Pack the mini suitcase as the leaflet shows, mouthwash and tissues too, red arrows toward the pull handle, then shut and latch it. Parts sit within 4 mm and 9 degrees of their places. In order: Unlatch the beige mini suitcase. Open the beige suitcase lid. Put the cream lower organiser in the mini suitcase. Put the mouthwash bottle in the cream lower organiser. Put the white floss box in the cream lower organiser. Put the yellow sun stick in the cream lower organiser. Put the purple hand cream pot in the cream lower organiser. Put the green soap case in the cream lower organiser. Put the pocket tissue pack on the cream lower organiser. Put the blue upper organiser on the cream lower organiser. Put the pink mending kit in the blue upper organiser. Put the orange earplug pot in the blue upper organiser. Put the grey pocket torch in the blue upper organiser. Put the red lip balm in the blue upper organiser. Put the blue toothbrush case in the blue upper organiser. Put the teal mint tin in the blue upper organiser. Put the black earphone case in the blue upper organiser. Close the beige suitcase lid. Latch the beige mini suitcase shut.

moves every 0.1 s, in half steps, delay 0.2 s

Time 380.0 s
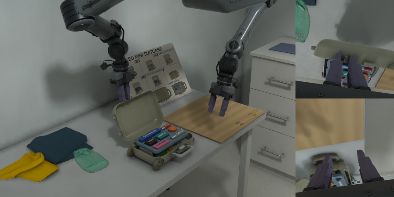C525 R567688628474593473572500430050e628571683 L470664618506600494569500572016e441560562

L500498500500500500497
hold
L500500500500500500497
hold
L500500500500500500497
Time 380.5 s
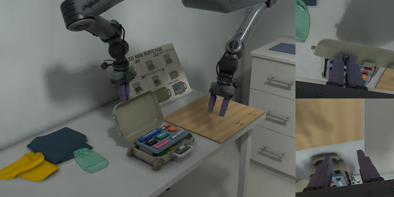C525 R567688628474593473572500430050e628571683 L470663618506600494569500572005e441560562

hold
hold
L500500500500500500507
hold
hold
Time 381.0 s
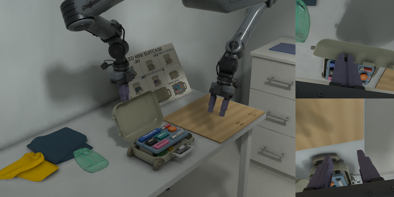C525 R567688628474593473572500430050e628571683 L470663618506600494569500572004e441560562

L503498495500500500509
L509494491
L517488481
L526486474500500502500
L535484464503500504500
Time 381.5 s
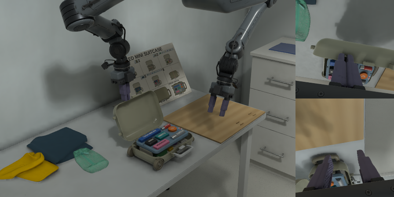C525 R567688628474593473572500430050e628571683 L472663617506600495569500572005e441560562

L546484455503500504500
L557488445503500504500e494504475
L566496438505502503500e498510476
L571508431505502503500
R500500500 L574520428505500503500
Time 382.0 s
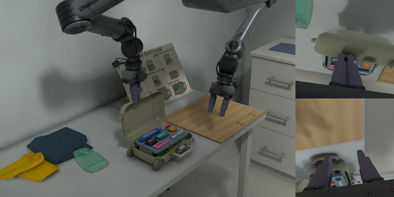C525 R567688628474593473572500430050e628571683 L484658605502600498569500572005e439561555

L573534431505500505500
L571544433505500505500
L566558438505500505500
L559568445505500503500
L548572455505500503500e527532490
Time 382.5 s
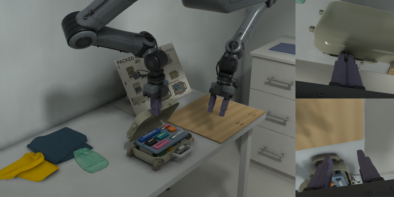C525 R567688628474593473572500430050e628571683 L504667586497600503569500572005e443570549

L539574464505500503500e525526502
L528572472505500503500e526524510
L521566479505500503500
L514558486503502504500
L509548491502502502500
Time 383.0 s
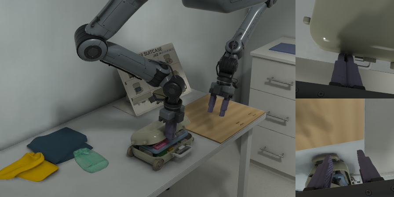C525 R567688628474593473572500430050e628571683 L515687575492599507569500572005e451580547

L505538495
L502528498500500502500e516514496
L502520500e512512488
L502516500e508508489
L500510500
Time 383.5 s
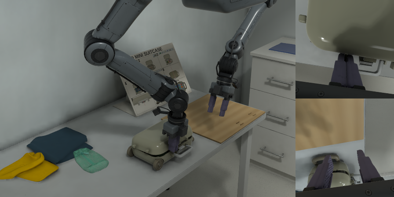C525 R567688628474593473572500430050e628571683 L517699573490599509569500572005e457585549

L500506500
L500504500502500500500
L500504500
L500504500
L500504500
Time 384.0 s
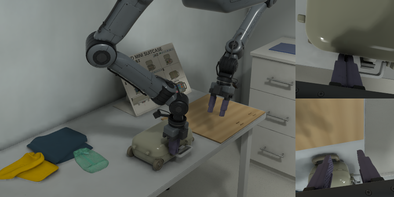C525 R567688628474593473572500430050e628571683 L517701573490599510569500572005e459586548

L500504500
L500504500500500500510
L500502500500500500508
hold
hold
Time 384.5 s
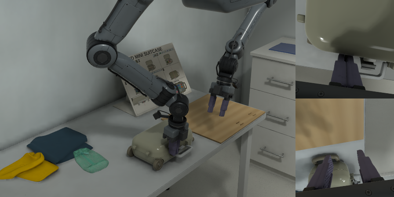C525 R567688628474593473572500430050e628571683 L517702573490599510569500572005e459586549

hold
hold
L500500500
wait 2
R483496494 L502484498500500502500
R464492487 L509472495503500504496
R440488479e460518502 L527478488509500509500
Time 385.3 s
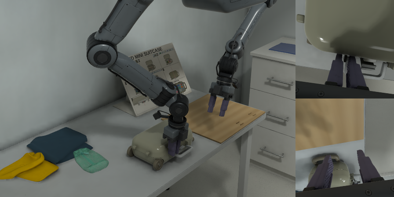C525 R567688628474593473572500430050e628571683 L517702573490599510569500572013e459586549

R425484475 L548490483515500516493
R430484476 L550498483517500518500
R440486479 L542504486515500516500
R443486482 L537508490514500514500e555528514
R447488484 L533512493514500512495e557536473
